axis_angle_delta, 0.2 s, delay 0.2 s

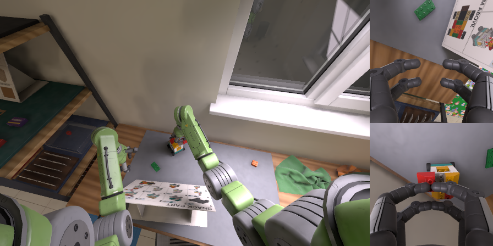R 555 -7 163, 12 5 -99, -44 90 0, 1, tips 18 -9 130, 18 8 131, -18 6 129, -18 -6 129. L 407 287 180, 0 0 -100, -100 -9 0, 34, tips 19 25 130, 18 -25 131, -18 -25 130, -18 24 130. Base. Camera 109 -3 885, 61 -3 -79, -5 -100 0

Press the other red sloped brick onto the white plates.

right position: 0.6 3.1 0.1; rotation: 0.90 -0.09 0.42 1.0; gripper: 0.0; thumb: 0.0 0.4 -0.3; index: 0.0 -0.7 -0.4; middle: 0.0 -0.5 -0.3; ring: 0.0 0.4 -0.3
left position: 0.0 0.0 0.0; rotation: -1.00 -0.05 0.03 0.1; thumb: 0.0 0.0 0.0; index: 0.0 -0.1 0.0; middle: 0.0 0.0 0.0; ring: 0.0 0.0 0.0
base: 0.0 0.0 0.0
